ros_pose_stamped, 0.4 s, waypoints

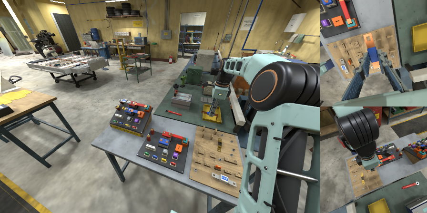R 598 62 271, 1 0 -100, 100 1 1, 22. Base. Camera 1 167 691, 75 30 -59, 37 -93 0
pose: {position: {x: 0.5980, y: 0.0623, z: 0.2708}, orientation: {x: 0.703, y: 0.711, z: 0.001, w: 0.003}}
gripper: {position: 0.0219}
base: {forward: 0.0000, left: 0.0000, turn_left: 0.000}

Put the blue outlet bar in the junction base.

pose: {position: {x: 0.4996, y: 0.1759, z: 0.2764}, orientation: {x: 0.703, y: 0.711, z: -0.001, w: 0.002}}
gripper: {position: 0.0000}
base: {forward: 0.0000, left: 0.0001, turn_left: 0.000}
